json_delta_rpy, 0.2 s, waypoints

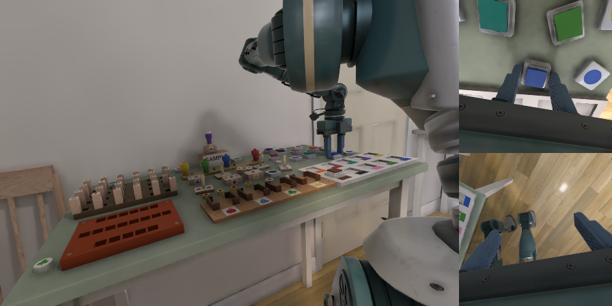R 384 -271 235, 0 0 -100, 0 -100 0, 110. L 470 147 21, 0 0 -100, 62 -79 0, 41. Base. Camera -361 210 211, 91 37 -20, 36 -93 -10

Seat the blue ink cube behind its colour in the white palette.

{"right": {"position": {"x": 0.0, "y": 0.0, "z": -0.1}}, "left": {"position": {"x": -0.1, "y": -0.2, "z": 0.2}, "grip": 0.24}, "base": {"forward": -0.1, "left": -0.1, "turn_left": 0.0}}
